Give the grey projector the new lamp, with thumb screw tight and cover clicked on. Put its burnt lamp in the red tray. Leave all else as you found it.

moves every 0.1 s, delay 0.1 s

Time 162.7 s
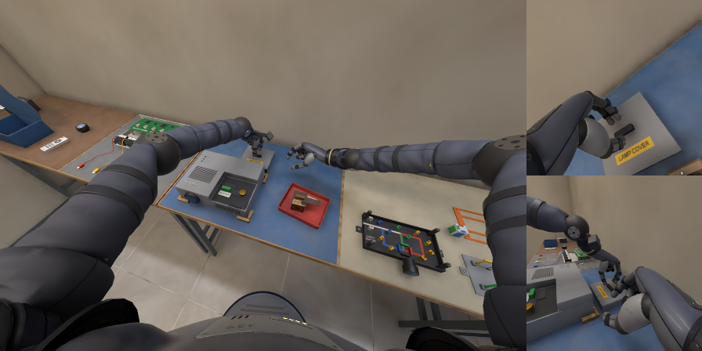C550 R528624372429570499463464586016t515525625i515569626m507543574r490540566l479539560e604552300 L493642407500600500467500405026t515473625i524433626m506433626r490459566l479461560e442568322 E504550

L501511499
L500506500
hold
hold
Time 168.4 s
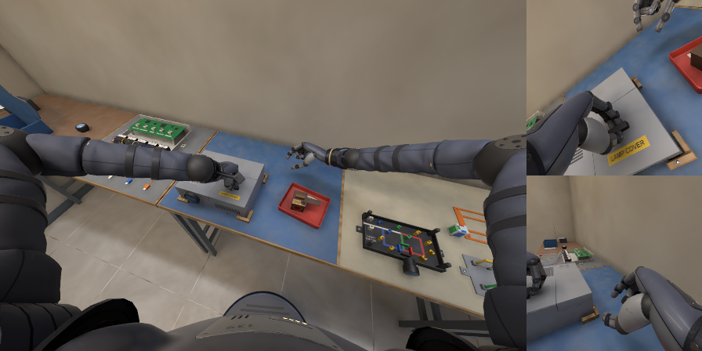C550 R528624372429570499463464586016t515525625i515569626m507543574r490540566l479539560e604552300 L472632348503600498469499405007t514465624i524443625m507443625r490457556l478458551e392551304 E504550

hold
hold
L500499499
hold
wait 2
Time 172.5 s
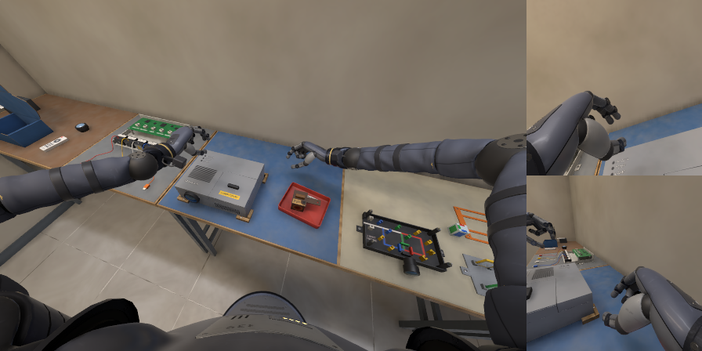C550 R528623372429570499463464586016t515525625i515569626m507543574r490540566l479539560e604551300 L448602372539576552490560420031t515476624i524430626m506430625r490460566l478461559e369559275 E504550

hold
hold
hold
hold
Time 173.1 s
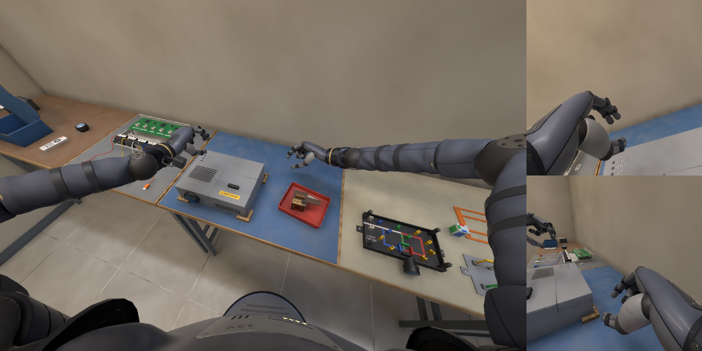C550 R528623372429570499463464586016t515525625i515569626m507543574r490540566l479539560e604551300 L448602372539576552490560420031t515476624i524430626m506430625r490460566l478461559e369559275 E504550

done
